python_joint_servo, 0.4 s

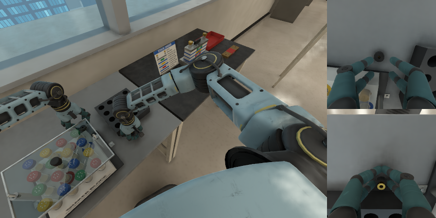R joints 83 17 -112 90 -98 66 146, 437 -31 17, 0 0 -100, -33 94 -1, 0, tips 18 -5 131, 19 6 131, -19 19 131, -19 -20 131. L joints 88 24 -112 61 -81 69 -28, 583 180 61, 0 0 -100, 44 -90 0, 33, tips 19 25 131, 19 -25 131, -19 -24 131, -19 25 131. Torso joints 739. Base. Camera 121 -33 610, 53 -27 -81, -45 -89 0
right.servo_j([1.447, 0.297, -1.950, 1.566, -1.705, 1.160, 2.551])
right.gripper.move(0.000)
right.move_thumb(0.018, -0.005, 0.131)
right.move_index(0.019, 0.006, 0.131)
right.move_middle(-0.019, 0.019, 0.131)
right.move_ring(-0.019, -0.020, 0.131)
left.servo_j([1.530, 0.418, -1.950, 1.061, -1.406, 1.204, -0.495])
left.gripper.move(0.033)
left.move_thumb(0.019, 0.025, 0.131)
left.move_index(0.019, -0.025, 0.131)
left.move_middle(-0.019, -0.024, 0.131)
left.move_ring(-0.019, 0.025, 0.131)
torso.move(0.739)
base.move(0.000, 0.000, 0.000)

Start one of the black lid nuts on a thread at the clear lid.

right.servo_j([1.514, 0.350, -1.921, 1.667, -1.673, 1.212, 2.498])
right.move_thumb(0.018, -0.003, 0.130)
right.move_index(0.019, 0.002, 0.129)
right.move_middle(-0.019, 0.014, 0.130)
right.move_ring(-0.019, -0.016, 0.129)
left.move_middle(-0.019, -0.025, 0.131)
